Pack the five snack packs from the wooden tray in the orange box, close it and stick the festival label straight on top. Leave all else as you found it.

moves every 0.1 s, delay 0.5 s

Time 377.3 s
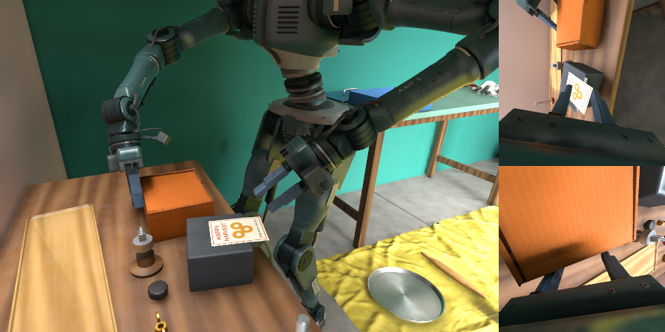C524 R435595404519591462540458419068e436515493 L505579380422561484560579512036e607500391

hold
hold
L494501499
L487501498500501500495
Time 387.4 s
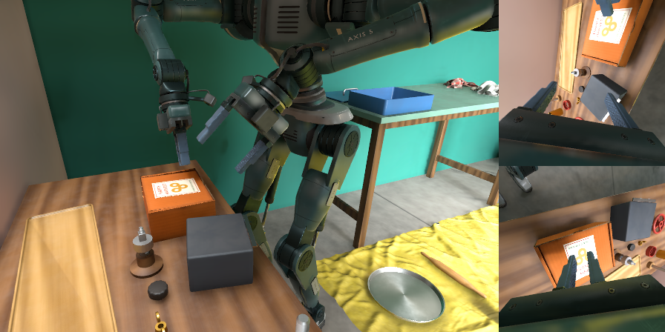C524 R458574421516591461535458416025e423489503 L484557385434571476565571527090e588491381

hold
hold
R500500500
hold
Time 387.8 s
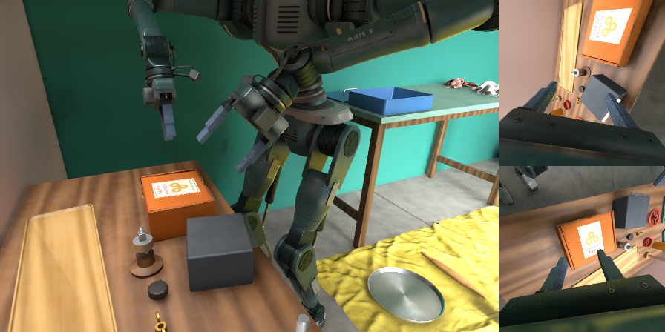C524 R449563432516591461535458417061e417481518 L484557385434571476565571527090e588491381

hold
hold
hold
hold
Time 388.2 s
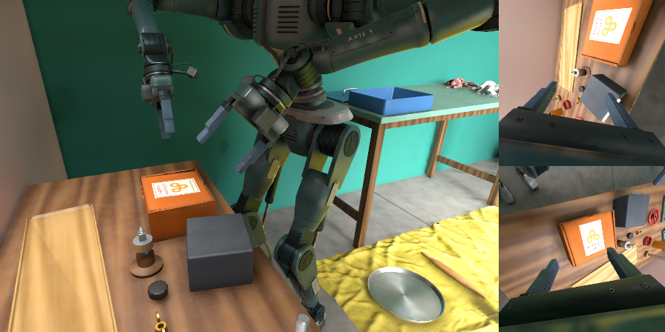C524 R448562433516591461535458417090e416481519 L484557385434571476565571527090e588491381

hold
hold
hold
hold
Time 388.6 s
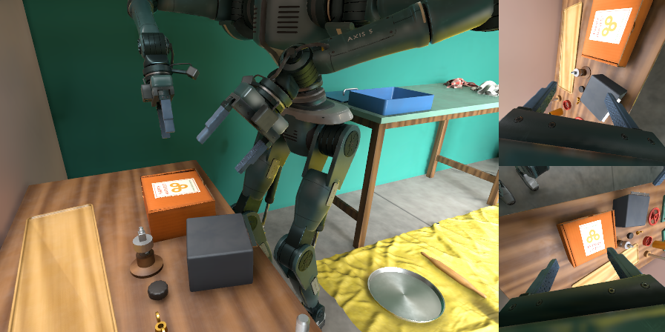C524 R448562433516591461535458416090e416481519 L484557385434571476565571527090e588491381

hold
hold
hold
hold
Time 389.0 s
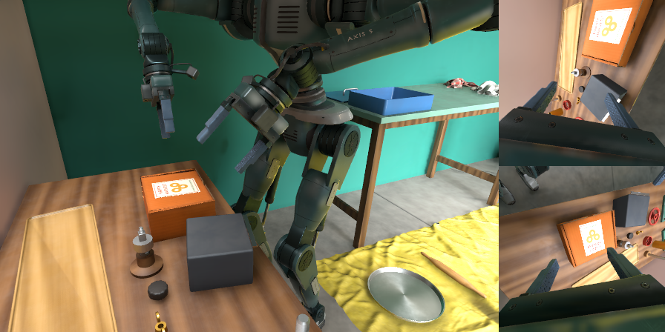C524 R448562433516591461535458416090e416481519 L484557385434571476565571527090e588491381

done
